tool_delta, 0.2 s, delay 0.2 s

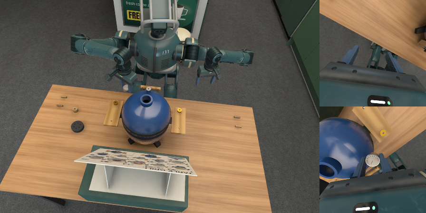R -122 793 637, 0 100 -1, -81 1 58, 38. L 309 877 764, 0 100 -1, -98 0 -18, 78. Base. Camera 1879, 5 83 56, 100 -5 0

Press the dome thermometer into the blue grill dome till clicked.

R465427456500500500462 L500500500500500500500 B500500500
